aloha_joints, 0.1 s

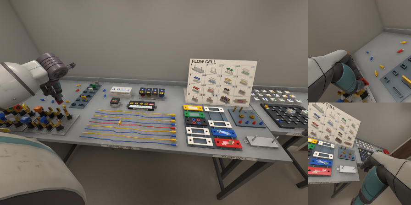R joints 77 54 -36 131 -128 100 -127, 629 -230 222, 0 0 -100, 100 0 0, 119, tips 21 -14 152, 30 130 154, 6 130 155. L joints -40 63 69 116 40 -109 105, 316 821 135, -2 9 -100, 39 -92 -9, 0, tips 21 -46 153, 25 -67 155, 9 -55 79. Torso joints 453. Base. Head 36 40. Camera 198 50 560, 62 45 -64, 59 -81 0
[-0.703, 1.107, 1.211, 2.017, 0.698, -1.899, 1.827, 0.00, 0.021, -0.046, 0.153, 0.025, -0.067, 0.155, 0.009, -0.055, 0.079, 1.339, 0.943, -0.629, 2.284, -2.235, 1.742, -2.211, 1.00, 0.021, -0.014, 0.152, 0.030, 0.130, 0.154, 0.006, 0.130, 0.155, 0.453, 0.000, 0.000, 0.000, 0.628, 0.699]

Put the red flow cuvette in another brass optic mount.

[-0.724, 1.115, 1.217, 2.009, 0.748, -1.998, 1.959, 0.00, 0.022, -0.055, 0.151, 0.027, -0.057, 0.152, 0.009, -0.055, 0.079, 1.339, 0.943, -0.629, 2.283, -2.235, 1.742, -2.211, 1.00, 0.021, -0.014, 0.152, 0.030, 0.130, 0.154, 0.006, 0.130, 0.155, 0.453, 0.000, 0.000, 0.000, 0.628, 0.699]
